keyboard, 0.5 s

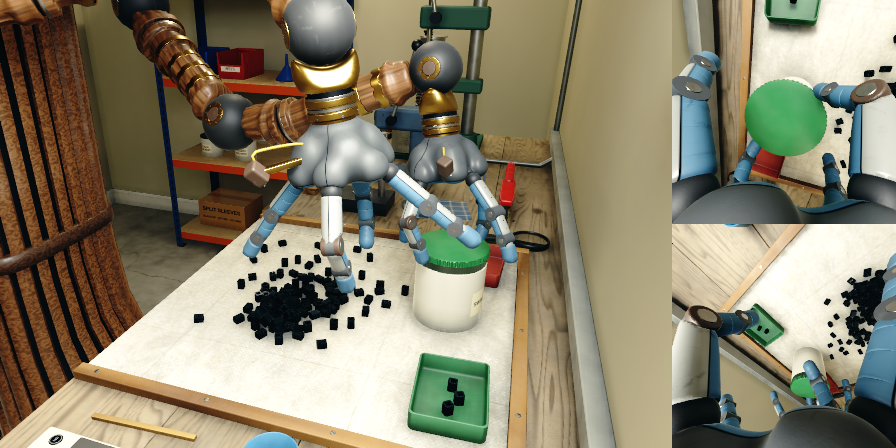R 29 320 618, 17 98 -5, 25 0 97, 100, tips 0 -60 179, 146 0 157, 0 60 179, -146 0 157. L 194 390 801, 14 97 -20, -81 0 -58, 113, tips 0 66 179, 115 0 177, 0 -66 179, -115 0 177. Camera 526, 0 41 91, 100 -1 0

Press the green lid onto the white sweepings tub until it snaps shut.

R> x1 L> f14 s1 x15
